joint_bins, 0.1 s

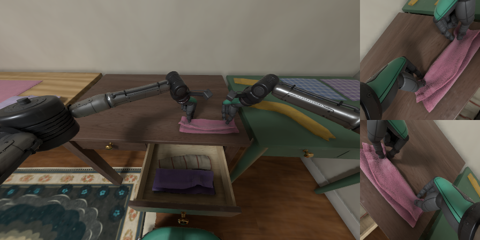R joints 86 52 -77 95 72 -64 24, 590 -185 792, -19 0 -98, 92 36 -18, 0, tips 16 36 125, 16 57 126, 7 44 64, -10 42 56, -22 41 52. L joints 93 23 -85 84 65 -65 42, 595 -19 793, -19 -1 -98, -91 39 17, 0, tips 16 -35 125, 17 -52 126, 7 -43 65, -10 -40 58, -21 -40 53. Torso joints 156. Base. Head 3 32. Camera 194 5 1195, 69 4 -72, 5 -100 -1

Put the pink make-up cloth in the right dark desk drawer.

130 127 129 127 131 124 127 0 128 128 128 128 128 128 128 128 128 127 128 128 128 128 128 129 128 130 127 132 126 126 0 128 128 128 128 128 128 128 127 127 128 128 128 128 128 128 128 128 128 128 128 128
